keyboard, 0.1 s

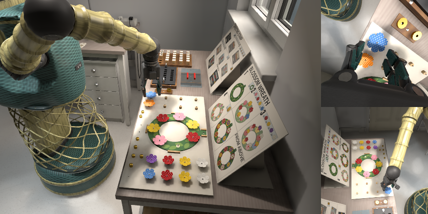R -42 622 930, 0 100 -1, 98 0 18, 61. Camera 694, 0 61 79, 100 0 0

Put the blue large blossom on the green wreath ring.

> a2 f3 w6 e1 j1
